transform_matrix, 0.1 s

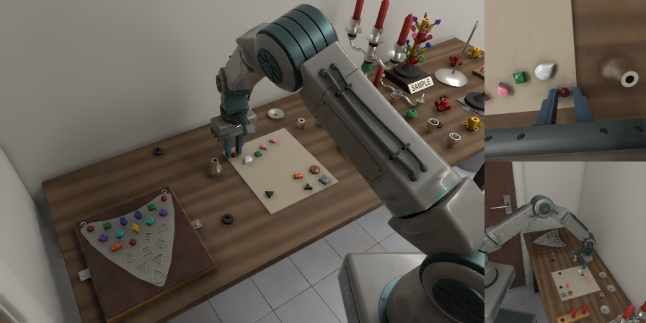R 366 -519 25, 1 1 -100, 88 47 1, 22. Base. Camera 381 229 746, -4 -70 -71, -100 3 2
matrix: -0.471 0.882 0.007 0.366 0.882 0.471 0.005 -0.519 0.002 0.008 -1.000 0.025; gripper: 0.022
base: 0.000 0.000 0.000

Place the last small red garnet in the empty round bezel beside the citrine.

matrix: -0.471 0.882 0.007 0.366 0.882 0.471 0.005 -0.519 0.001 0.008 -1.000 0.022
